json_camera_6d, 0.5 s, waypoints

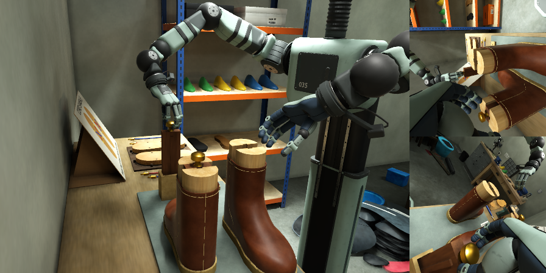R -103 -40 937, -2 95 31, 65 25 -71, 36, tips 13 15 105, 19 64 105, 5 64 105, -8 34 55. L 139 18 595, -65 76 1, 28 25 -93, 51, tips 13 -8 104, 18 -71 105, 3 -71 106, -10 -72 102. Base. Camera 1325, 3 -95 -32
{"right": {"position": [-0.103, -0.040, 0.937], "rotation": [0.756, -0.194, 0.625, 0.655, 0.248, -0.714], "gripper": 0.036, "thumb": [0.013, 0.015, 0.105], "index": [0.019, 0.064, 0.105], "middle": [0.005, 0.064, 0.105], "ring": [-0.008, 0.034, 0.055]}, "left": {"position": [0.139, 0.018, 0.595], "rotation": [0.704, 0.602, 0.377, 0.278, 0.255, -0.926], "gripper": 0.051, "thumb": [0.013, -0.008, 0.104], "index": [0.018, -0.071, 0.105], "middle": [0.003, -0.071, 0.106], "ring": [-0.010, -0.072, 0.102]}, "base": [0.000, 0.000, 0.000]}

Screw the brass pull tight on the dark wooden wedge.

{"right": {"position": [-0.105, -0.040, 0.938], "rotation": [0.750, -0.183, 0.636, 0.661, 0.256, -0.705], "gripper": 0.020, "thumb": [0.013, 0.024, 0.105], "index": [0.019, 0.055, 0.105], "middle": [0.005, 0.055, 0.105], "ring": [-0.008, 0.033, 0.055]}, "left": {"position": [0.139, 0.018, 0.595], "rotation": [0.704, 0.601, 0.377, 0.278, 0.255, -0.926], "gripper": 0.051, "thumb": [0.013, -0.007, 0.104], "index": [0.018, -0.071, 0.105], "middle": [0.003, -0.071, 0.106], "ring": [-0.010, -0.071, 0.102]}, "base": [0.000, 0.000, 0.000]}
